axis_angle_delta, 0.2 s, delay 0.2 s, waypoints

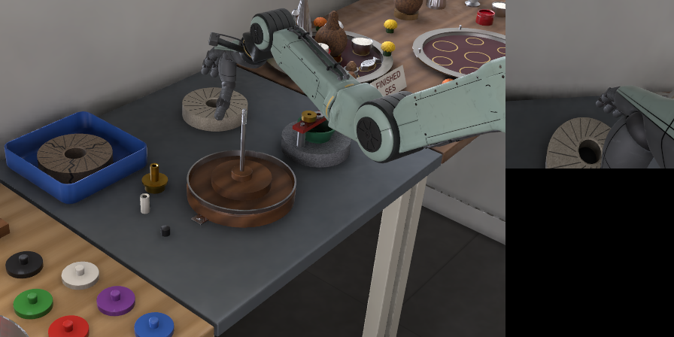R 158 -811 51, 30 -16 -94, -35 -94 5, 115, tips 20 -35 135, 28 146 135, 5 147 135, -16 147 131. Base. Camera 871 519 854, -44 -71 -55, -86 50 4

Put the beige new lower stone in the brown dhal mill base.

position: 0.1 -0.1 -1.8; rotation: -0.22 -0.68 0.70 0.6; thumb: 0.0 0.0 0.0; index: 0.0 0.0 0.0; middle: 0.0 0.0 0.0; ring: 0.0 -0.1 0.0
base: 0.0 0.0 0.0
